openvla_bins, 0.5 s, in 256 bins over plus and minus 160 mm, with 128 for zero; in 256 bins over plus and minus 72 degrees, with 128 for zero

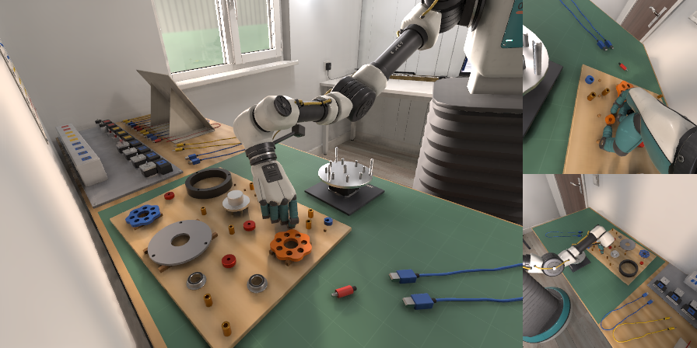R 50 105 596, 9 87 48, 34 42 -84, 15, tips 17 25 106, 17 68 108, 6 43 75, -10 40 66, -22 39 60. Base. Camera 387, -9 -87 -48

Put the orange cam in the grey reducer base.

128 128 128 128 128 128 17 129 132 128 129 120 128 128 128 128 128 128 128 128 128 128 128 128 128
